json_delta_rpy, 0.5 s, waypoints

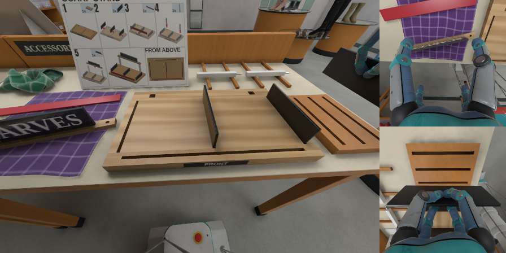R 391 -416 153, 0 -1 -100, -68 73 -1, 4, tips 0 -8 122, 9 0 122, 0 10 123, -10 0 123. L 398 339 252, 0 0 -100, 71 -71 0, 126, tips 0 73 123, 73 0 123, 0 -73 123, -73 0 123. Base. Head -5 47. Camera 156 -7 268, 68 -6 -73, -9 -100 0

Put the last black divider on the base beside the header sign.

{"right": {"position": {"x": 0.3, "y": 196.2, "z": 1.7}, "rotation": {"roll": -0.1, "pitch": 0.1, "yaw": -1.0}, "grip": 0.00, "thumb": {"thumb_x": 0.0, "thumb_y": 30.5, "thumb_z": -25.5}, "index": {"index_x": -37.3, "index_y": 0.0, "index_z": -38.4}, "middle": {"middle_x": 0.0, "middle_y": -41.3, "middle_z": -42.0}, "ring": {"ring_x": 40.3, "ring_y": 0.0, "ring_z": -40.9}}, "left": {"position": {"x": -0.1, "y": 0.0, "z": -0.5}}}
